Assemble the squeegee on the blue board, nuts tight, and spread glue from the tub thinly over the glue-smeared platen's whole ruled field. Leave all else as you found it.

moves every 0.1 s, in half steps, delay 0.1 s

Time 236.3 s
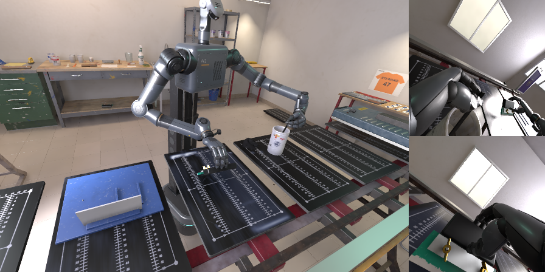C530 R530633426521583448533444424046t516515624i526578625m506578625r485579621e424597495 L636607492411524461458493590000t517462624i524446624m506449624r486457556e610576598

R426502587i499474493r496496500e432438554
R426502585502502500500i499474493r496495499e435432548
R424504588i499474494r496495499e439424542
R426504587502500502500i499474494r496495500
R426504585502500502500i499474494r496496500
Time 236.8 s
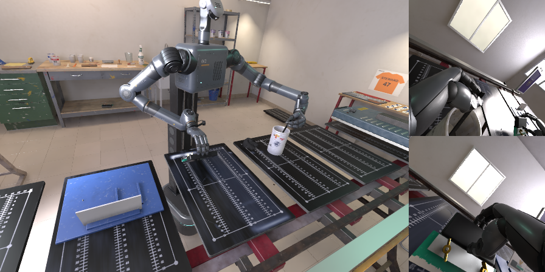C530 R509634449520584449533445423046t515515624i526578625m506578625r485578621e406578507 L636607492411524461458493590000t517462624i524446624m506449624r486457556e610576598

R431504581i499474494r496496500e460424499
R440504572502500500500i499474494r496495500e470438467
R458514549i499474494r496495500e485468458
R475528527502500502500i499474494r496495500e499496474
R489534511t508549480i499474494r496495499e505512493
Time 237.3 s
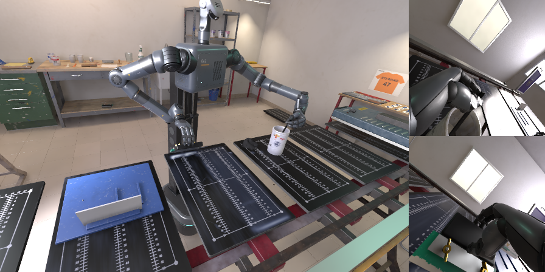C530 R494636466520584450533446422046t515515624i526578625m506578625r485579621e400565502 L635607492411524461458493590000t517462624i524446624m506449624r486457556e610576598

R497534506i499474494r496495499e508518501
R498524504i499474494r496495499
Ri499474493r496496500
Ri499473493r496495500
Ri499472493r496495500
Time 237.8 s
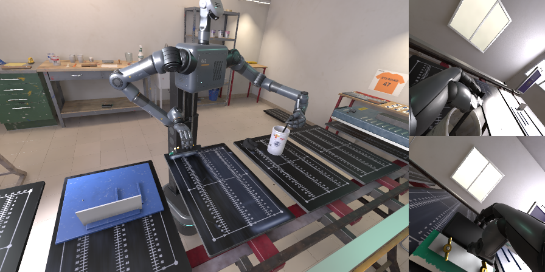C530 R493641467520585450533447422046t516516623i526579625m506579625r484580621e401567502 L636607492411524461458493590000t517462624i524446624m506449624r486457556e610576598

Ri499472493r496495499
R505506487500500500500i499472493r496495499
R514504468i499472493r496495499
R525504441496500498500i499473493r496495500
R536504417i499473493r496495500
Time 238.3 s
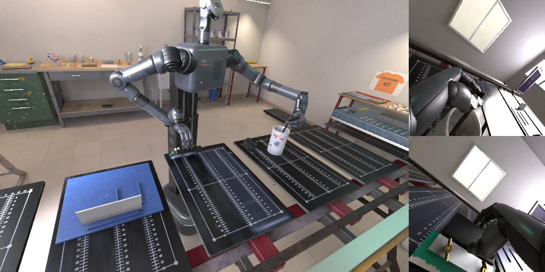C530 R495642463519585452533448421046t515516623i526578625m506579625r484580621e402570500 L635607493411524461458493590000t517462624i524446624m506449624r486457556e610576598

R541502406i499473493r496495500
R543502404494500499500i499474493r496495499
R543502404492500497500t510548480i499474493r496495499
R541500406i499474493r496495499e533542458
R541502404i499474494r496495499e535540454
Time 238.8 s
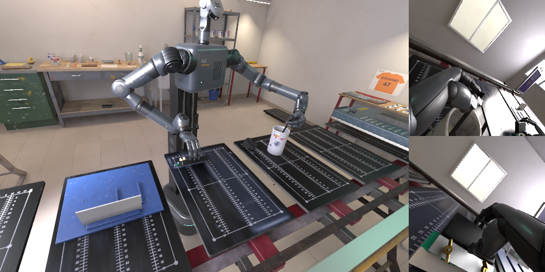C530 R506641440520585450533447422046t514516623i526578625m506579625r484580621e408580492 L635607493411524461458493590000t517462624i524446624m506449624r486457556e610576598

R543502402494500497500t507547482i498471492m500482495r500493499e539540455
R543502404e541536457
R541500406492502497500e543534455
R541500406e545530454
R541502406494500499500e547528454
